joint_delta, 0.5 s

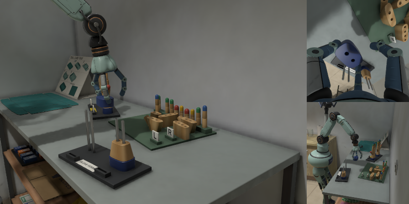R joints 16 23 107 4 37 52, 492 -138 176, 16 -3 -99, 32 -94 8, 80, tips 0 -54 147, 36 21 146, -42 25 147. Torso joints 313. Base. Camera 18 -1014 372, 59 78 -22, 79 -61 -3

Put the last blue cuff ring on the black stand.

R634410598596514131484t500505500i500500500m504495500 B500500500
